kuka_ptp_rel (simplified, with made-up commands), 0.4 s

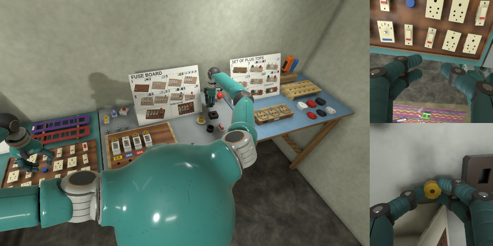R joints 72 57 -61 48 -96 84 10, 576 -440 43, 1 0 -100, -100 8 -1, 14, tips 0 -17 144, 12 16 146, -12 13 147. L joints 73 115 -70 125 -74 77 -58, 298 436 173, 1 0 -100, 9 -100 0, 25, tips 0 22 145, 12 -21 146, -12 -21 146. Torso joints 485. Base. Camera -252 89 856, 63 -28 -72, -35 -93 6

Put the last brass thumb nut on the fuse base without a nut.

R: PTP_REL {A1 -3.11, A2 10.80, A3 1.65, A4 19.76, A5 2.45, A6 2.16, A7 -5.76}
R: GRIP(0.0)
L: PTP_REL {A1 -0.04, A2 0.00, A3 -0.05, A4 -0.12, A5 0.02, A6 -0.05, A7 -0.14}
L: GRIP(25.3)
